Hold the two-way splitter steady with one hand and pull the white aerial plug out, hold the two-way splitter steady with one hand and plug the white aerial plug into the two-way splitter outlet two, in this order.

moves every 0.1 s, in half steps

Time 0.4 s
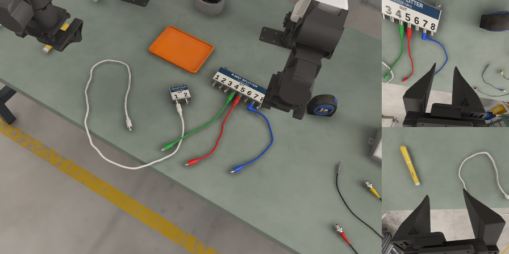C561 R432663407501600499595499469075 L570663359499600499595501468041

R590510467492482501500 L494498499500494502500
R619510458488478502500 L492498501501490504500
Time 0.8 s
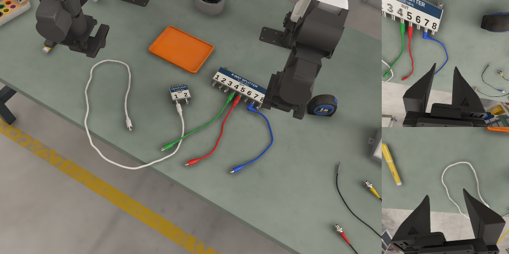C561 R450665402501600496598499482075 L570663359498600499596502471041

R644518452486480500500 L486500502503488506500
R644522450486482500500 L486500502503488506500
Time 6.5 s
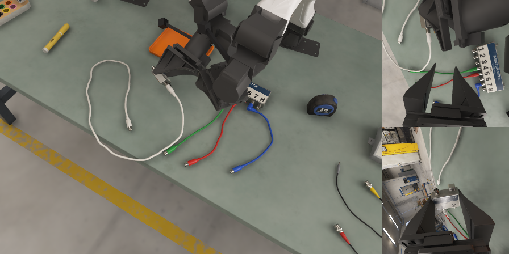C561 R495676389445552435528585545054 L520663371467591524581514558041

L417510516514476502500
L443506509511480502500
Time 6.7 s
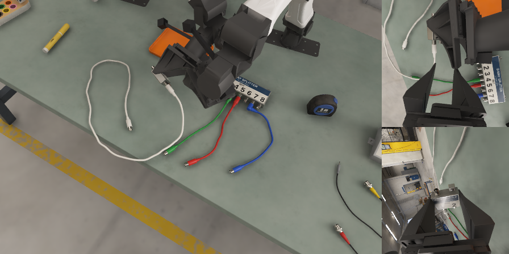C561 R495675388445549433526587543054 L513664373466590526577512562041

hold
L478498500
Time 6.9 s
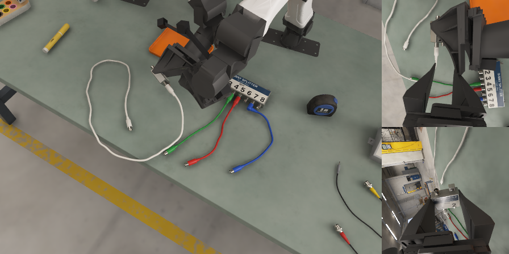C561 R494675388444549433525587543054 L511664373466590525576510565041

L480498501
hold
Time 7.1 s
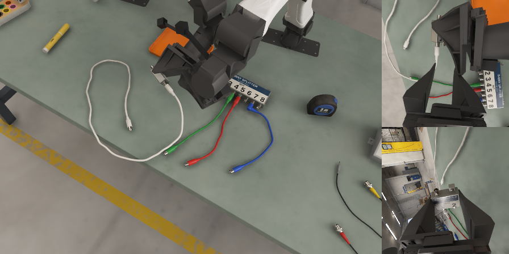C561 R494675388444549433524587543054 L511664373466590525575510566041

L482498501
L478504502507496505500
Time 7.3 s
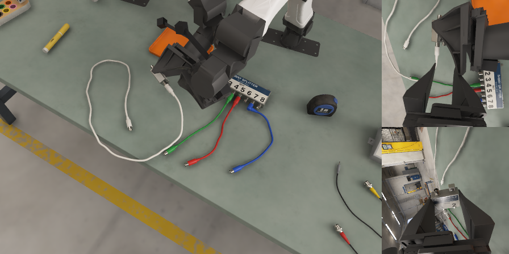C561 R494675388444549433524587543054 L511664373466591525575510566041

L474512500511494506497
L465524500517494507500
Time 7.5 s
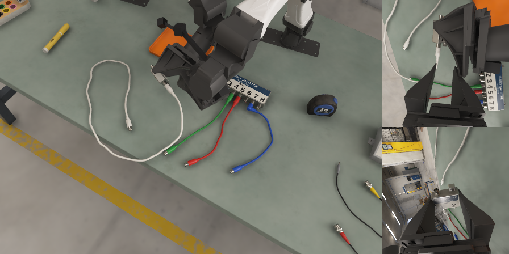C561 R494675388444549433524587543054 L509666373465590526574509567038

L460532501526494510500
L456536501528494510500
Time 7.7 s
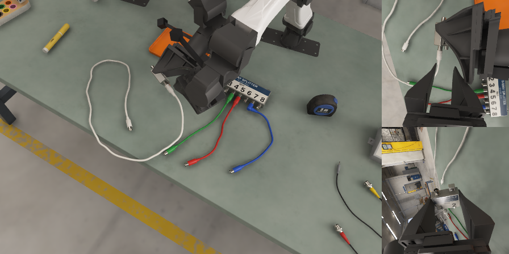C561 R495675388444549433525587542054 L507669372464588531573506568038

L454540504528494510496
L457538509522494509500
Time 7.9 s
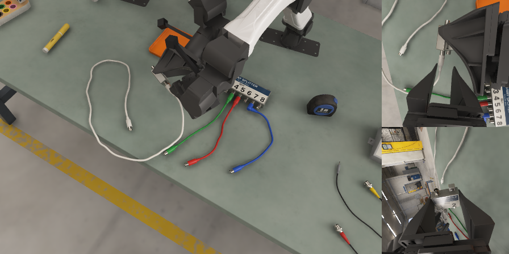C561 R495675388444548433525587542054 L504672373463586536573503569034

L462536512515494508497
L467530511
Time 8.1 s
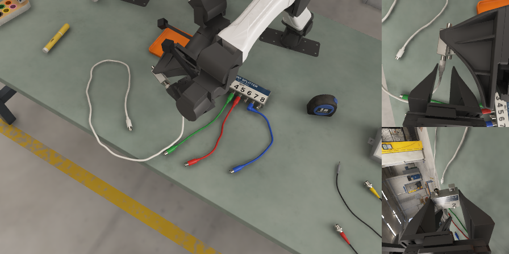C561 R495675388444548433525587542054 L502675374462584539572501569031

L473524507
L480516501501496504500
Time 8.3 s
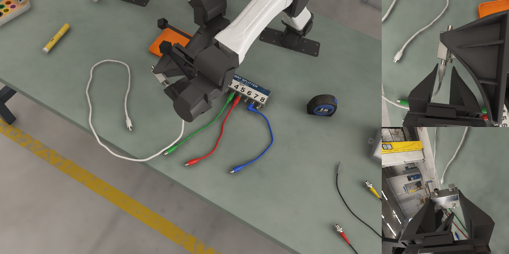C561 R495675388444548433525587542054 L501677375461583539572501570031

L486508498
hold
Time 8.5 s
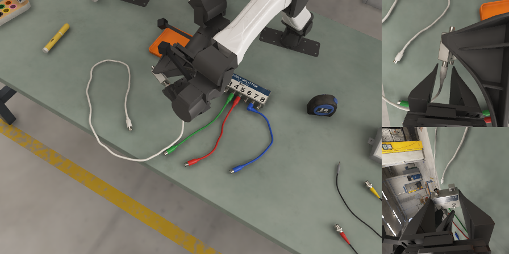C561 R495675388444548433525587542054 L500677375460583539571501570031

L494502499500498502469
hold
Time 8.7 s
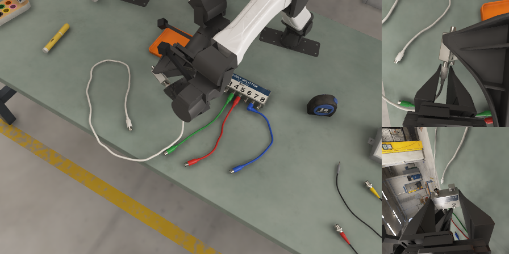C561 R495675388444548433525587542054 L499678374460583538571502570012

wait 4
R487486504502502510500 L510512488495498493500
R474486514507504519500 L522526476488498486500
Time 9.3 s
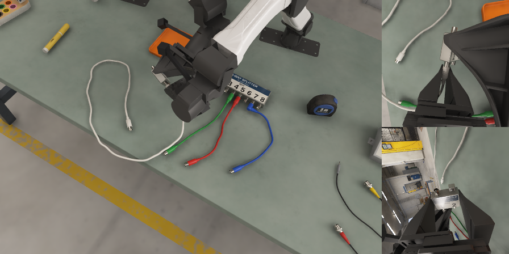C561 R495675388444549433525587542054 L499678374459583538571502570011

R459478523511504529500 L533538464480496479500
R450470531514504536500 L541548457475498472500
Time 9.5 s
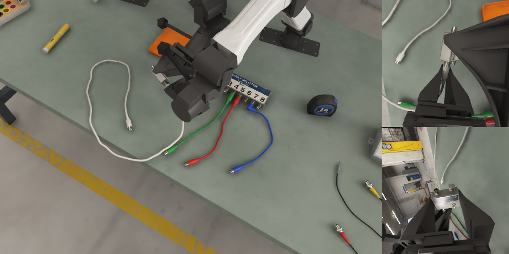C561 R494675388444549434524587544054 L500678373460583538571502571011

R445464533513504540500 L548552449471496470500
R441458536513506544500 L553556443468496467500
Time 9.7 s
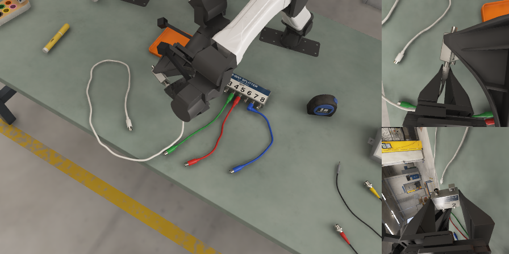C561 R494675389443549434524586544054 L500678373460584537570502571011

R439456536 L555556440
R439454536 L555554438
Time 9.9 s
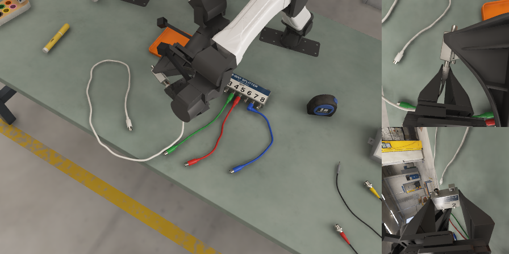C561 R493676389443550435523586545054 L500679373460584537570502571011

R439452538 L555554438
R439452538 L555554438
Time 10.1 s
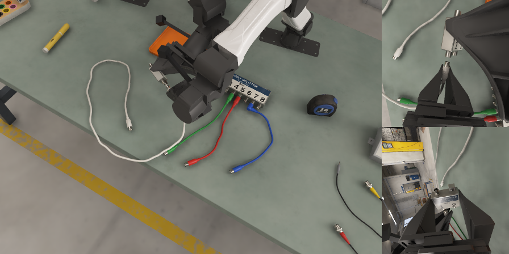C561 R490674392438547437517586548054 L504682369465588531569502572011

L531532467
hold
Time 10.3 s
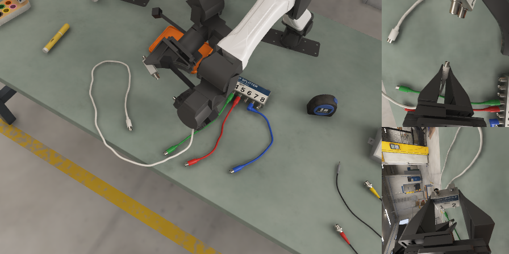C561 R487672394435544439511586550054 L507685366470592527569501573011

hold
hold
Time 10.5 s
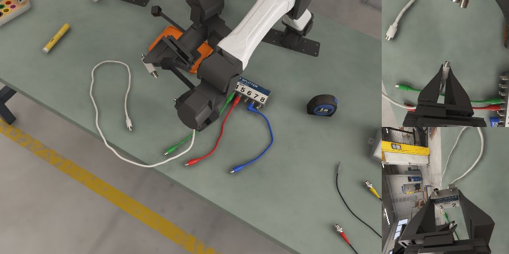C561 R486671394434543439510586550054 L507685366472592526569501572011

R502492498496500499500 L502504500500502502500
R511496490493498495500 L501504508505500507500
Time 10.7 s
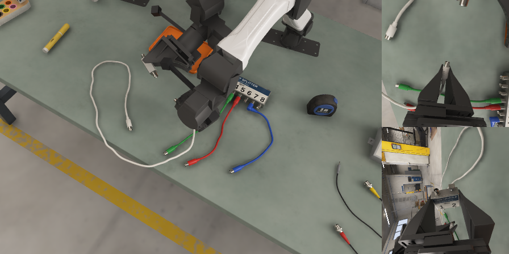C561 R486671394434543439509586550054 L507685365472593525569501572011

R523504480489498486500 L499502518513498516500
R538514469488496476500 L494500527520496523500
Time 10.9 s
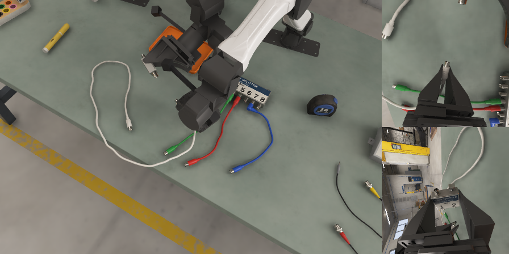C561 R487671394434543438510586549054 L508687367471592527569500573011

R549522464487496470500 L486490529523496529500
R551530463489494467500 L478486528521496531500
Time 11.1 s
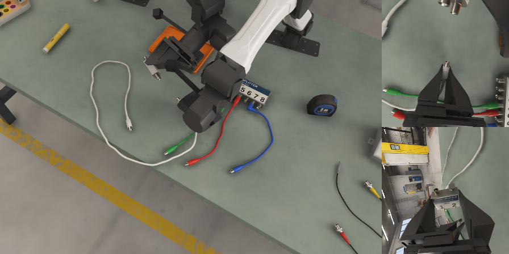C561 R489672392437545436515587546054 L509687369467589532568498574011

R543528468491494473500 L472482529515500528500
R535524476492496479500 L468480530506504523500
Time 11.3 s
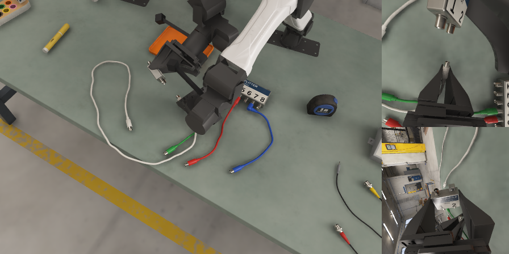C561 R492674389441547434521587544054 L508687371462585537567498574011

L469480523501506516500
R516510489 L474482516498506512500
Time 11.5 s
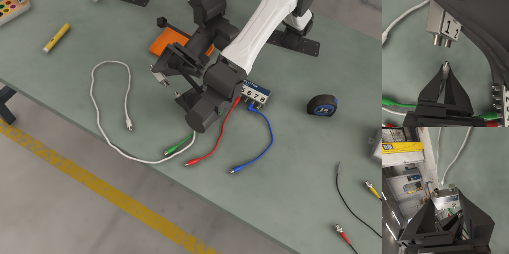C561 R494675388444549433524587543054 L506686374460583538568499573011

R509506494499498494500 L481486509
hold
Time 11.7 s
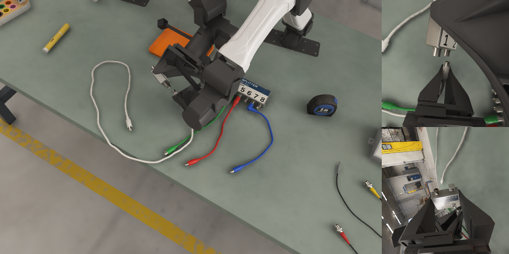C561 R495675388444549433525587543054 L505686375459583538569501572011

R506502497500498498500
hold
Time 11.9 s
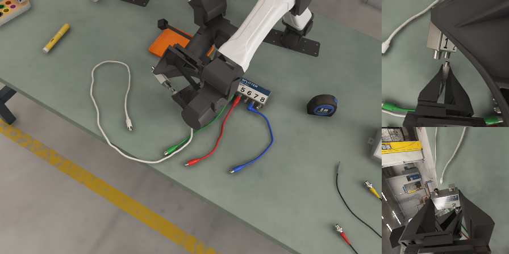C561 R495676388445549433526587543054 L504686375459583538569501572011

hold
L493490495497500505500
L490488491495500505500
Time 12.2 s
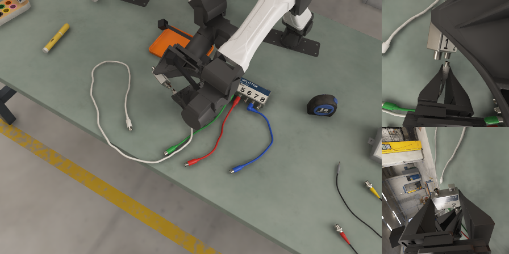C561 R495676388445549433526587542054 L504686375459583538569501572011

L490486491
L490486491
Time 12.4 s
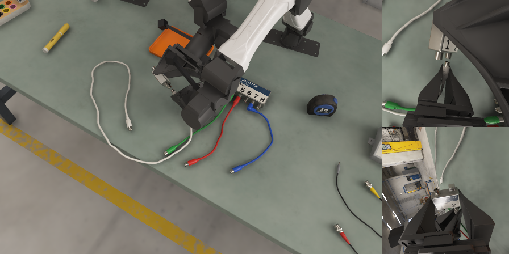C561 R495676388445549433526587542054 L504685374458583537569502572011

hold
hold
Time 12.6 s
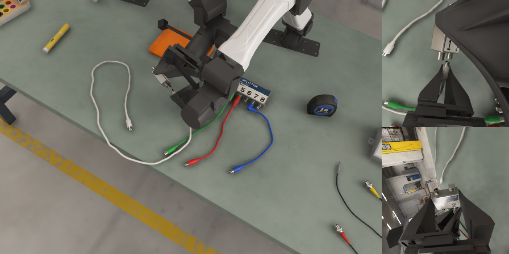C561 R495676388445549433526587542054 L503685374458583537569503572011

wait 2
L494494503498502502500
L493494505
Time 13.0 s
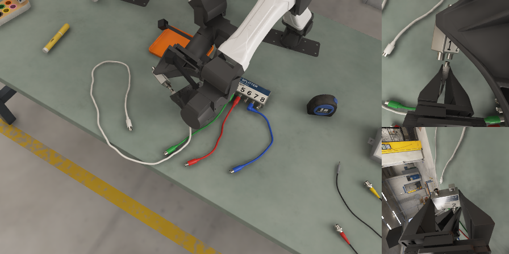C561 R495676388445549433526587542054 L503684374458583537569503572011

L491494508
L491492508498502502500
